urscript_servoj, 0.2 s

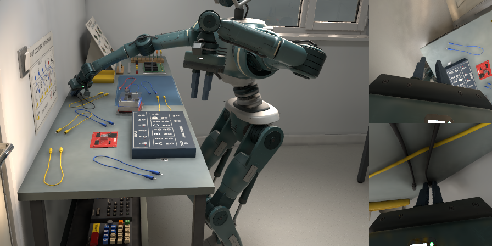R joints 77 36 -119 30 -113 47 87, 629 -593 16, 30 -63 -72, 91 42 1, 10. L joints 142 82 -120 111 -85 104 -118, 381 431 294, 14 10 -99, 58 -82 -1, 26. Torso joints 383. Base. Camera 835 1423 628, -36 -86 -36, -93 37 4
servoj([1.3496, 0.6312, -2.0765, 0.5307, -1.9804, 0.8231, 1.5139]) # right
rq_move(232) # right
servoj([2.4839, 1.4237, -2.0914, 1.9333, -1.4759, 1.8132, -2.0574]) # left
rq_move(194) # left
set_torso([0.383])
set_base([0.000, 0.000, 0.0000])

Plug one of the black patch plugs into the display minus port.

servoj([1.3509, 0.6321, -2.0768, 0.5323, -1.9803, 0.8241, 1.5135]) # right
rq_move(255) # right
set_base([0.000, 0.000, -0.0001])
